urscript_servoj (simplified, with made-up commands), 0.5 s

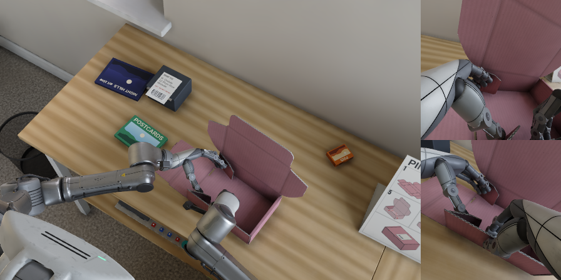R joints 29 30 -66 120 8 -85 88, 495 -28 50, -8 22 -97, 99 -6 -10, 0, tips 17 42 134, 24 54 135, 9 54 134, -11 54 131. L joints 17 32 -43 105 39 -30 63, 585 36 55, -6 -82 -57, -100 7 0, 96, tips 9 7 133, 25 -106 136, 7 -105 136, -12 -107 131. Torso joints 755. Base. Camera 57 -236 1323, 44 24 -87, 52 -86 3
right: servoj([0.4998, 0.5238, -1.1447, 2.1024, 0.1401, -1.4907, 1.5274])
right: rq_move(255)
right: set_thumb([0.017, 0.042, 0.134])
right: set_index([0.024, 0.054, 0.135])
right: set_middle([0.009, 0.054, 0.134])
right: set_ring([-0.011, 0.054, 0.131])
left: servoj([0.2987, 0.5617, -0.7560, 1.8247, 0.6824, -0.5273, 1.0928])
left: rq_move(19)
left: set_thumb([0.009, 0.007, 0.133])
left: set_index([0.025, -0.106, 0.136])
left: set_middle([0.007, -0.105, 0.136])
left: set_ring([-0.012, -0.107, 0.131])
set_torso([0.755])
set_base([0.000, 0.000, 0.0000])

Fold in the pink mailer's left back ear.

right: servoj([0.4927, 0.5209, -1.1532, 2.0836, 0.1347, -1.4787, 1.5283])
right: rq_move(254)
right: set_thumb([0.023, 0.082, 0.110])
right: set_index([0.020, 0.032, 0.123])
right: set_middle([0.005, 0.045, 0.128])
right: set_ring([-0.011, 0.049, 0.129])
left: servoj([0.1675, 0.9049, -0.6651, 1.9051, 0.9465, -0.2399, 0.9829])
left: rq_move(20)
left: set_thumb([0.009, 0.005, 0.134])
left: set_middle([0.007, -0.107, 0.136])
set_torso([0.754])
set_base([0.000, 0.000, -0.0001])
